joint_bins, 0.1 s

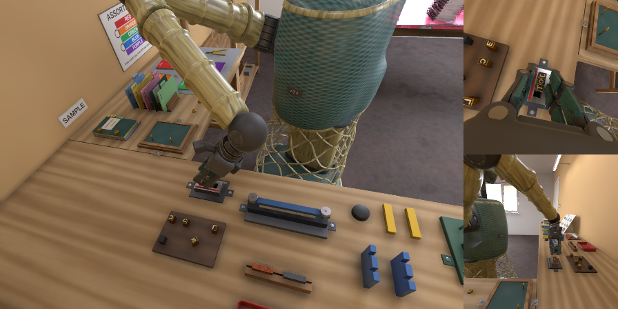R joints 122 15 60 111 97 91 153, 658 -22 80, 23 -51 -83, -92 -39 -1, 28. Torso joints 484. Camera 896 328 612, -48 -47 -74, -64 77 -8

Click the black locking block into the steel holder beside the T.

127 126 127 117 128 128 119 64 128
